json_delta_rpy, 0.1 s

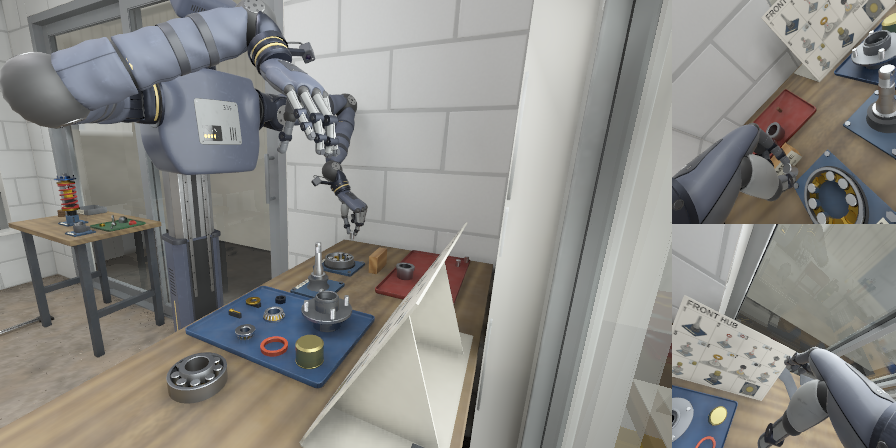R 568 -101 418, 0 0 -100, 100 0 0, 96, tips 15 -12 123, 21 106 124, 4 106 125, -13 107 122, -28 104 102. L 297 362 136, 0 1 -100, -100 -3 0, 3, tips 15 -34 125, 16 -60 126, 7 -44 67, -10 -41 60, -21 -41 54. Base. Camera 965 -471 426, -65 72 -24, 74 67 2

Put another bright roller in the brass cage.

{"left": {"position": {"x": -19.7, "y": -2.6, "z": -13.0}, "rotation": {"roll": -0.1, "pitch": 0.0, "yaw": 3.0}, "grip": 0.00}}
